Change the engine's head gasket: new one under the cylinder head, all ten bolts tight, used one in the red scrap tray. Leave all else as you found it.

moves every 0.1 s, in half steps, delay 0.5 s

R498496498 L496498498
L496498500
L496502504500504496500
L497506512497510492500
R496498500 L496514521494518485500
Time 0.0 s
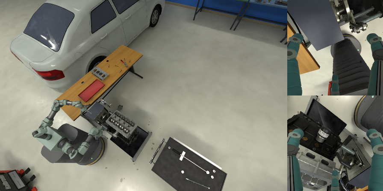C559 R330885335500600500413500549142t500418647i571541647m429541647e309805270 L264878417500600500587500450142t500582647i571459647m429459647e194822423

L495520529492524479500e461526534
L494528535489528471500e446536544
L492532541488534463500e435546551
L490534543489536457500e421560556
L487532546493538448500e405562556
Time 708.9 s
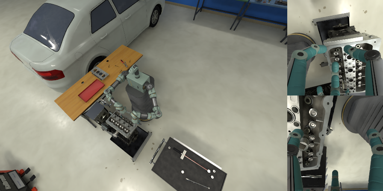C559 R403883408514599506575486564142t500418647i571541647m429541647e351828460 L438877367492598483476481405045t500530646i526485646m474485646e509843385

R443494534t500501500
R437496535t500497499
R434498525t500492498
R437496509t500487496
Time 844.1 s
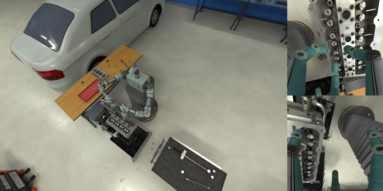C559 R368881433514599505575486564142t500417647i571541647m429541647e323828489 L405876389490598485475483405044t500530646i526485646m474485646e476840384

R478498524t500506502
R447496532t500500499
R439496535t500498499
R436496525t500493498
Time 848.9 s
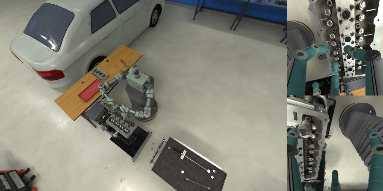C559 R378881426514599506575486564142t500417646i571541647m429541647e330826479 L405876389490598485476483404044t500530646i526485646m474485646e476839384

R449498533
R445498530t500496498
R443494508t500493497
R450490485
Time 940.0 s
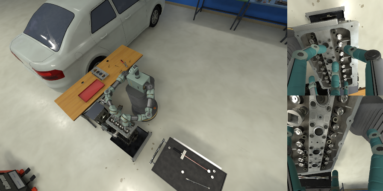C559 R384882397513599506576486564142t500402638i571541647m429541647e348828462 L411873358490599486476484404045t500530646i526484647m474485647e479842383

hold
Rt500497499
hold
hold
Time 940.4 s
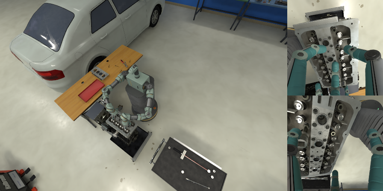C559 R374880403514599505575486565142t500417646i571541647m429541647e343828466 L410872360491598485475483405045t500530646i526484647m474485647e479842384

hold
R498498502 L498496504
R498498504 L496496504
hold
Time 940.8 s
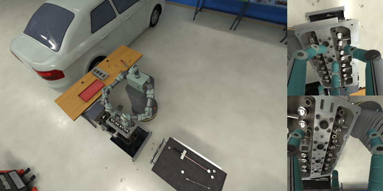C559 R372880403514599506575486564142t500419647i571541647m429541647e342828467 L410873360490598485475483405045t500530646i526484647m474485647e479842384

R498498504
hold
hold
hold
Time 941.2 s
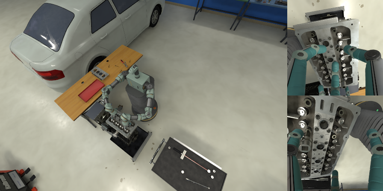C559 R372880403514599505575486564142t500418647i571541647m429541647e342828467 L410872360490598485475483405045t500530646i526484647m474485647e479842384

R524498496
R547500489
R562500477
R560498474
R564498479
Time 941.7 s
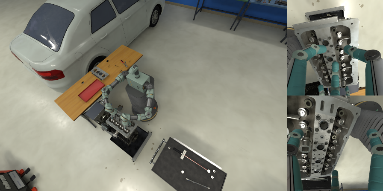C559 R372880403514599505575486564142t500418647i571541647m429541647e342828467 L409872360491598485475483405045t500530646i526484647m474485647e478842384

R563500491t500509504
R527500511t500512505
R478496524t500505502
R445496534t500500499
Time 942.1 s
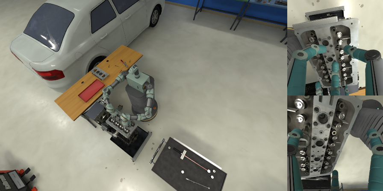C559 R377881401513599505576486564142t500414645i571541647m429541647e345828464 L409872360491598485475483405045t500530646i526484647m474485647e478842384

R437496537t500498499
R432498527t500495498
R433496515t500489497
R471498493t500485495
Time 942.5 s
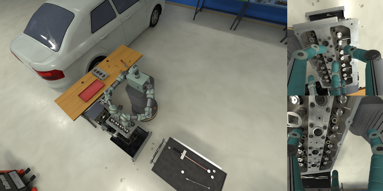C559 R386881398513599506575486564142t500420647i571541647m429541647e349828461 L410872360490598485475483405045t500530646i526484647m474485647e478842384

R522498482t500494498
R556498474t500499500
R562496473t500502501
R566496479t500504502e547496467
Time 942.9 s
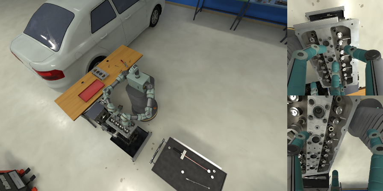C559 R378880403514599505574486565140t500429650i571541647m429541647e343829466 L410872360490598485475483405045t500530646i526484647m474485647e478842384

R563498491t500510504e537496474
R525500511t500513505
R476498525t500506502
R443496534t500500501
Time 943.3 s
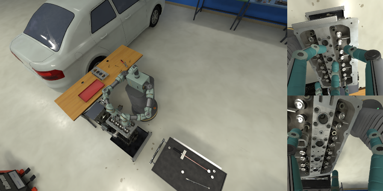C559 R376881401514599506576486564142t500414645i571541647m429541647e345828464 L409873360491598485475483405045t500530646i526484647m474485647e478842384

R437496535t500498500
R432496527t500494498
R435496513t500488495
R471496495t500484494
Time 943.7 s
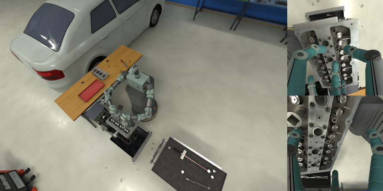C559 R386881398513599506575486564142t500419647i571541647m429541647e351827460 L410872360490598485475483405045t500530646i526484647m474485647e478842384

R524498481t500493497
R558498474t500499500
R563496471t500502501
R564496479t500506502
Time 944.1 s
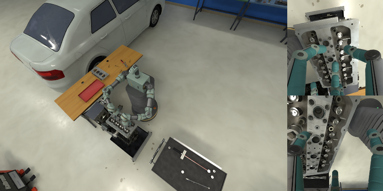C559 R378880403514599505574486565140t500430651i571541647m429541647e343828466 L410872360490598485475483405045t500530646i526484647m474485647e478842384

R562500494t500511505
R523500512t500514506
R476498525t500506502
R445496532t500499500
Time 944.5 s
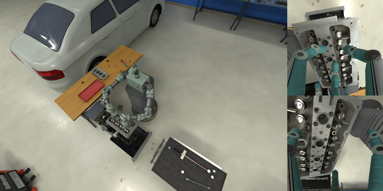C559 R377881400513599506576486564142t500410643i571541647m429541647e347827463 L409873360491598485475483405045t500530646i526484647m474485647e478842384

R439496535t500497499
R434496527t500493498
R433496515t500488496
R469496495t500484494
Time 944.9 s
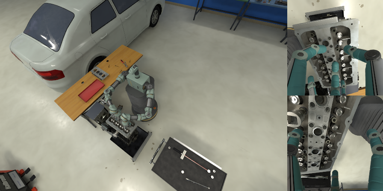C559 R386881398513599506575486564142t500420648i571541647m429541647e349827461 L410872360490598485475483405045t500530646i526484647m474485647e478842384

R522498482t500494497
R558498474t500501500
R564496473
R564496481
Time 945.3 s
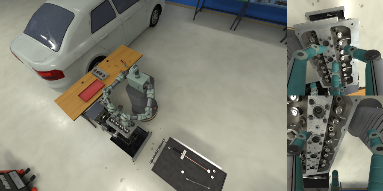C559 R379880403514599505574486565140t500429651i571541647m429541647e344828466 L410872360490598485475483405045t500530646i526484647m474485647e478842384

R561498492t500510504
R525500509t500513506
R476498523t500506503
R445498534t500500501
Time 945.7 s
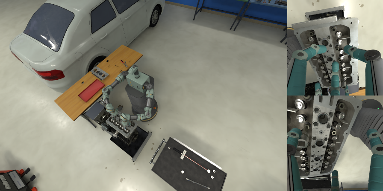C559 R377880400513599506576486564142t500412644i571541647m429541647e347827463 L409873360491598485475483405045t500530646i526484647m474485647e478842384

R437496537t500498499
R435496529t500494498
R435496515t500488495
R473496495t500484494
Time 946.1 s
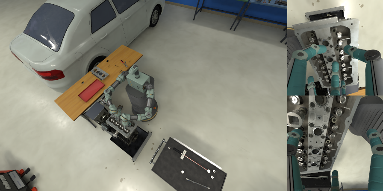C559 R386880398513599506575486564142t500419647i571541647m429541647e351827460 L410872360490598485475483405045t500530646i526484647m474485647e478842384

R522498482t500494497
R556498474t500501500
R561496471
R566498479
